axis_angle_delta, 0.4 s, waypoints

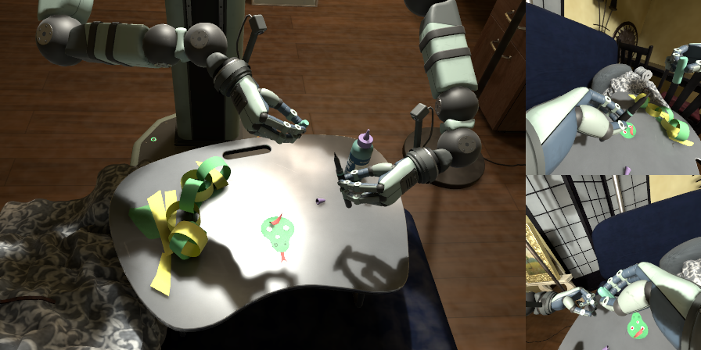R 515 162 436, 13 89 -43, 98 -17 -4, 8, tips 12 27 104, 20 48 105, 5 48 105, -9 36 47. L 548 258 333, -34 -83 -44, -92 39 -4, 7, tips 13 -28 105, 20 -47 106, 5 -48 105, -9 -36 47. Camera 1044 38 932, -65 9 -75, 6 100 7

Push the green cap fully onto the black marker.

right position: 2.1 3.2 3.9; rotation: 0.91 -0.21 0.36 16.5; gripper: 0.0; thumb: 0.1 1.1 -0.3; index: -0.1 -0.5 -0.2; middle: -0.1 -0.5 -0.2; ring: 0.0 0.0 0.1
left position: -0.2 0.0 1.1; rotation: -0.81 0.43 0.39 17.3; gripper: 0.0; thumb: 0.2 -1.3 -0.4; index: -0.1 0.6 -0.2; middle: 0.0 0.5 -0.2; ring: 0.0 0.0 0.0
